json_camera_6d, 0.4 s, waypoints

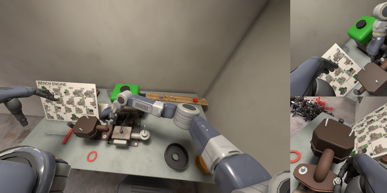R -226 172 614, -5 84 54, -98 -14 14, 5, tips 18 32 106, 18 61 107, 7 43 74, -10 40 66, -21 39 59. L -410 52 378, 0 68 73, -25 71 -66, 96, tips 15 12 123, 21 -106 124, 4 -106 125, -13 -107 122, -28 -104 102. Base. Head 5 47. Camera 674, 0 -68 -73
{"right": {"position": [-0.226, 0.172, 0.614], "rotation": [-0.196, 0.526, -0.828, -0.980, -0.144, 0.140], "gripper": 0.005, "thumb": [0.018, 0.032, 0.106], "index": [0.018, 0.061, 0.107], "middle": [0.007, 0.043, 0.074], "ring": [-0.010, 0.040, 0.066], "little": [-0.021, 0.039, 0.059]}, "left": {"position": [-0.410, 0.052, 0.378], "rotation": [0.968, 0.184, -0.170, -0.251, 0.707, -0.661], "gripper": 0.096, "thumb": [0.015, 0.012, 0.123], "index": [0.021, -0.106, 0.124], "middle": [0.004, -0.106, 0.125], "ring": [-0.013, -0.107, 0.122], "little": [-0.028, -0.104, 0.102]}, "base": [0.000, 0.000, 0.000], "head": [0.081, 0.821]}

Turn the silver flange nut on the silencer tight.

{"right": {"position": [-0.226, 0.172, 0.614], "rotation": [-0.238, 0.514, -0.824, -0.969, -0.181, 0.167], "gripper": 0.000, "thumb": [0.019, 0.038, 0.103], "index": [0.019, 0.055, 0.104], "middle": [0.007, 0.043, 0.070], "ring": [-0.010, 0.040, 0.062], "little": [-0.021, 0.039, 0.057]}, "left": {"position": [-0.410, 0.051, 0.377], "rotation": [0.968, 0.182, -0.174, -0.252, 0.708, -0.660], "gripper": 0.096, "thumb": [0.015, 0.012, 0.123], "index": [0.021, -0.106, 0.124], "middle": [0.004, -0.106, 0.125], "ring": [-0.013, -0.107, 0.122], "little": [-0.028, -0.104, 0.102]}, "base": [0.000, 0.000, 0.000], "head": [0.080, 0.821]}
